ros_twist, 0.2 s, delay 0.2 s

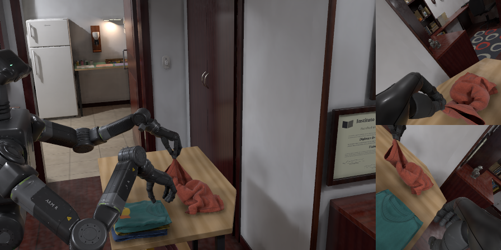R 492 -129 173, -2 10 -99, 98 22 0, 29, tips 15 25 124, 22 69 125, 4 69 125, -12 69 121, -28 71 109. L 635 187 198, 16 -13 -98, -90 38 -20, 0, tips 15 -45 125, 22 -50 125, 8 -51 126, -12 -47 122, -27 -49 109. Base. Camera 227 -1369 834, 28 91 -30, 95 -30 -3

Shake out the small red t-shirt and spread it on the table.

right_twist: {linear: {x: 0.000, y: 0.000, z: 0.000}, angular: {x: 0.00, y: 0.00, z: 0.00}}
right_gripper: {position: 0.029}
right_thumb: {thumb_x: 0.000, thumb_y: 0.000, thumb_z: 0.000}
right_index: {index_x: 0.000, index_y: 0.000, index_z: 0.000}
right_middle: {middle_x: 0.000, middle_y: 0.000, middle_z: 0.000}
right_ring: {ring_x: 0.000, ring_y: 0.000, ring_z: 0.000}
right_little: {little_x: 0.000, little_y: 0.000, little_z: 0.000}
left_twist: {linear: {x: 0.002, y: 0.026, z: 0.149}, angular: {x: -0.15, y: -0.27, z: -0.04}}
left_gripper: {position: 0.000}
left_thumb: {thumb_x: 0.000, thumb_y: 0.000, thumb_z: 0.000}
left_index: {index_x: 0.000, index_y: 0.000, index_z: 0.000}
left_middle: {middle_x: 0.000, middle_y: 0.000, middle_z: 0.000}
left_ring: {ring_x: 0.000, ring_y: 0.000, ring_z: 0.000}
left_little: {little_x: 0.000, little_y: 0.000, little_z: 0.000}
cmd_vel: {linear: {x: 0.000, y: 0.000}, angular: {z: 0.00}}
